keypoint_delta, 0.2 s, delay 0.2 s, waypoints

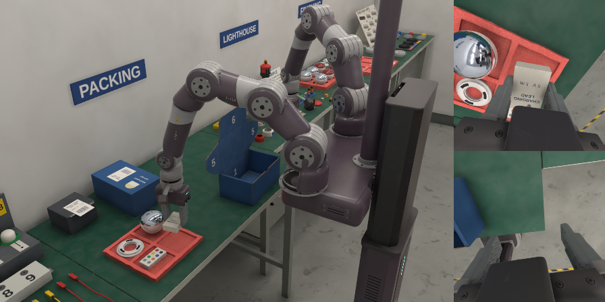R 230 747 1604, 0 100 1, 52 -1 85, 94. L -190 818 1090, -1 100 0, 93 1 -36, 49. Base. Camera 911, -2 47 88, 100 3 0

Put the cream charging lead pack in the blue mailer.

R499500500499499500499500500 L549450530502500521502500479 B500500500
